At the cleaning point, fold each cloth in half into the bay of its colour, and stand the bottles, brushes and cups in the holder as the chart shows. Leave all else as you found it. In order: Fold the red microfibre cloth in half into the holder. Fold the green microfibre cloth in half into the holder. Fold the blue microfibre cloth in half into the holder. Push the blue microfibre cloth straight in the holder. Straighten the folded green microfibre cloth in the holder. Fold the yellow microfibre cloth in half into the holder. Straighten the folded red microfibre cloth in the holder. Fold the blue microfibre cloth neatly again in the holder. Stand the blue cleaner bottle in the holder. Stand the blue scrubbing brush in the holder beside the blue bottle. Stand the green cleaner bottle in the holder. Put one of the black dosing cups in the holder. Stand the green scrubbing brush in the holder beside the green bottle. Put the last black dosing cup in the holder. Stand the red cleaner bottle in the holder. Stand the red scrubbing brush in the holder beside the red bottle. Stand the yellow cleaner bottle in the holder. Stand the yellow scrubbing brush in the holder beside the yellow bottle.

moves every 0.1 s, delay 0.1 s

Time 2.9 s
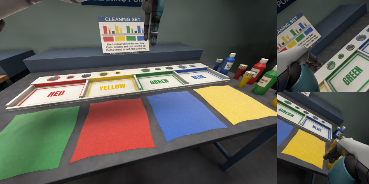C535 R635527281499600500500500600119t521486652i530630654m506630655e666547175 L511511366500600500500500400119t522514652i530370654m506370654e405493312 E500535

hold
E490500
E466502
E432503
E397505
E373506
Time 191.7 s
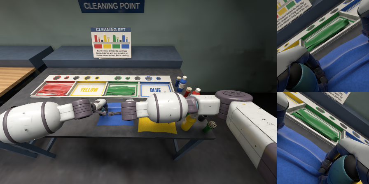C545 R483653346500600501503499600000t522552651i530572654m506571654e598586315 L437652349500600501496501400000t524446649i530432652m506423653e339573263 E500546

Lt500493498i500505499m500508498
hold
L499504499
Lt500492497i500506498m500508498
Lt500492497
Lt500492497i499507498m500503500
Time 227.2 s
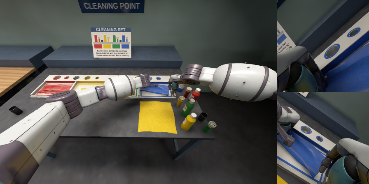C545 R560627379500600500501500600024t521536653i530580654m506580654e650548283 L506651422486596525495524403000t530445600i525438654m508446593e415590321 E500546

L499501501i500502499
L499498500
L499493500i500502500
L500487499i500499500
L501482498i500499500
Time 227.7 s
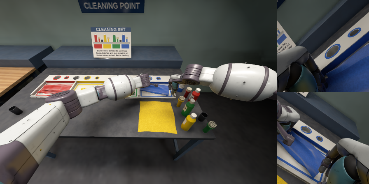C545 R560627379500600500501500600024t521536653i530580654m506580654e650548282 L505650422486596525495524403000t529446600i526441654m508446593e415590321 E500546

L501482496498500498500i500499500e495490503
L500483495495499497500
L501485494493499496500
L502487492491500495500
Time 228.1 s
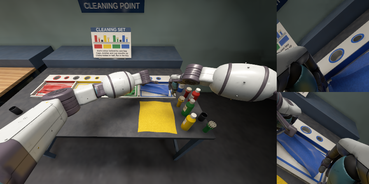C545 R560627379500600500501500600024t521536653i530580654m506580654e650548282 L506643421487597522496522403000t530445600i526440653m508446593e413587322 E500546

L501488491491500495500
L501487491491499495500
L501488490491499495500
L501489491492499495500
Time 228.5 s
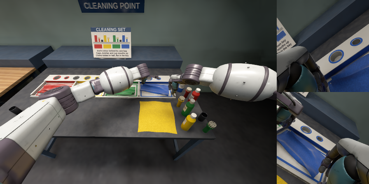C545 R560627379500600500501500600024t521536653i530580654m506580654e650548282 L507638416494599511498511401000t530445600i526440653m508446593e411585322 E500546

L500491493493500496500
L501494495495500497500
L501496498497500499500
hold
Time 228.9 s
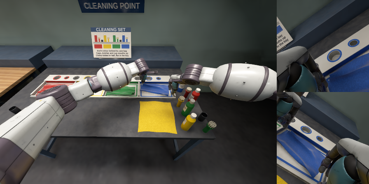C545 R560627379500600500501500600024t521536653i530580654m506580654e650548282 L507634413500600501499501400000t530445600i526440653m508446593e410584323 E500546

L500500500
hold
hold
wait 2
Lt499499511i498488504
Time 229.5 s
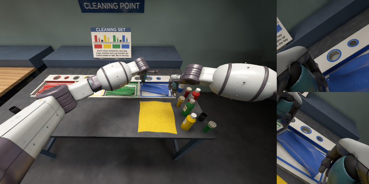C545 R560627379500600500501500600024t521536653i530580654m506580654e650548282 L507634413500600500499500400000t530445600i526440653m508446593e410583323 E500546

Lt497510536i496465506
Lt494540552i496450504
Lt494562541i498445496
Lt495556519i499465495
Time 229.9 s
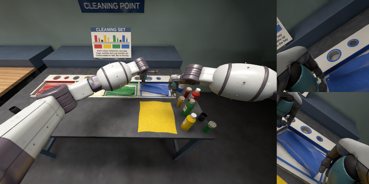C545 R560627379500600500501500600024t521536653i530580654m506580654e650548282 L507634413500600500499500400022t525465645i522400659m508446593e410583323 E500546

Lt498535501i500478495
Lt499515498
hold
Lt500499500i500501500
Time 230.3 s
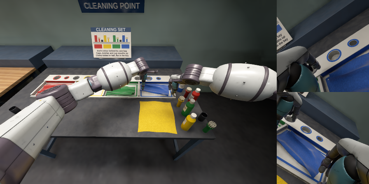C545 R560627379500600500501500600024t521536653i530580654m506580654e650548282 L507634413500600500499500400083t522513652i522372653m508446593e410583323 E500546

hold
Lt500496501
L500501500t500496501i499500500
hold
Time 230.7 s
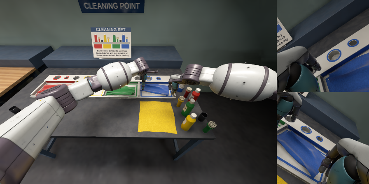C545 R560627379500600500501500600024t521536653i530580654m506580654e650548282 L507634413500600500499500400077t522510653i522378655m508446593e410583323 E500546

Lt500495500i500502499
L500501501t499496501i500503501
Lt499501500i500499500
Lt500499500i500500499
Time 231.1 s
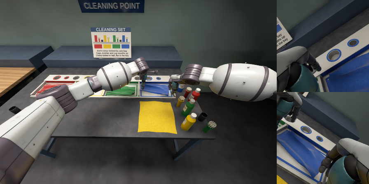C545 R560627379500600500501500600024t521536653i530580654m506580654e650548282 L507634413500600500499500400072t521505654i521379655m508446593e410584323 E500546

L500501500t500498499i500502499
Li500503499
Lt500497500i500504500
L500501500t500495500i500506500
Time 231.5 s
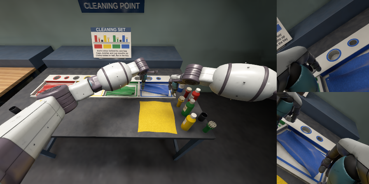C545 R560627379500600500501500600024t521536653i530580654m506580654e650548282 L507635413500600500499500400069t521503653i521381654m508446593e410584323 E500546

Lt500495500i500506500
L500502501t500495500i500505500
Lt500496500i500506500
Lt500495500i500506500
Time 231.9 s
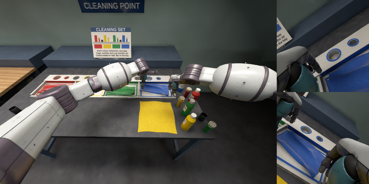C545 R560627379500600500501500600024t521536653i530580654m506580654e650548282 L507635413500600500499500400060t522498653i521388654m508446593e410584323 E500546

L500501500t500492500i500505500
Lt500495500i500505500
L500502500t500494500i500505500
L500501500500500499500t500496500i500505500
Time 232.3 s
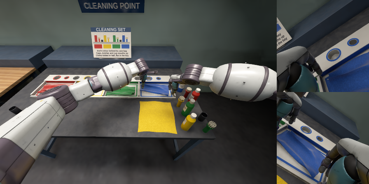C545 R560627379500600500501500600024t521536653i530580654m506580654e650548282 L507635413500600500499500400050t522491653i522395655m508446593e411584323 E500546

L500502500t500493500i500505500
L500501501t500496500i500505500
Lt500494500i500505500
L500501501i500505500
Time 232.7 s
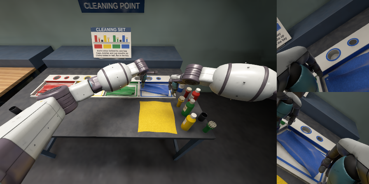C545 R560627379500600500501500600024t521536653i530580654m506580654e650548282 L507636413500600500499500400041t522485653i522402655m508446593e410585322 E500546

Lt500493500i500505500
L500502500t500491500i500505500
Lt500496500i500505500
Lt500495500i501505500
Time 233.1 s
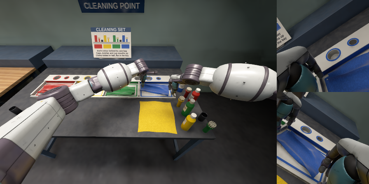C545 R560627379500600500501500600024t521536653i530580654m506580654e650548282 L507636414500600500499500400030t522477653i522407655m508446593e411585322 E500546

Lt500497500i501505500
L500501500t500496500i501505500
Lt500496500i500504500e500497502
hold
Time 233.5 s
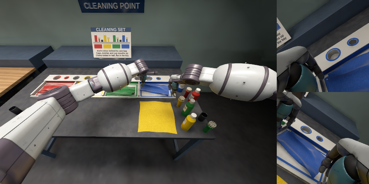C545 R560627379500600500501500600024t521536653i530580654m506580654e650548282 L507637414500600500499500400023t522473653i523413655m508446593e411585322 E500546

Lt499500500i499500500
Lt500499500
Lt501493499i501507499m500500498
Lt500498500i500502500m500499500
Lm500500501
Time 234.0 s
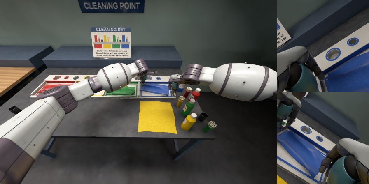C545 R560627379500600500501500600024t521536653i530580654m506580654e650548282 L507637414500600500499500400017t522468653i523417654m508446592e410584323 E500546

Lt500493499i501505499m500500499
Lt500499500i500501500m500500501
Lt500495499i500504499m500499500
Lt499502501i499497501m500500501
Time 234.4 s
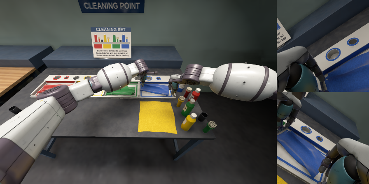C545 R560627379500600500501500600024t521536653i530580654m506580654e650548282 L507637414500600500499500400012t522465653i523419654m508446592e410584323 E500546

Lt500499500i500501500
Lt501493499i501506499m500500497
Lt500501500i500500501m500500501
Lm500500501
Li499496501
L500501501500499500500
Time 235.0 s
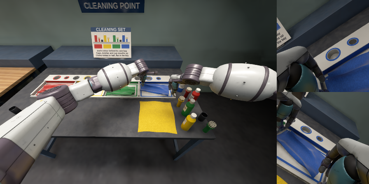C545 R560627379500600500501500600024t521536653i530580654m506580654e650548282 L507637414500600500499500400011t522464653i523419655m508446592e410584323 E500546

L500502501500497500500
L500503502499495500500
L500505503499493500500
L500507504499492500500
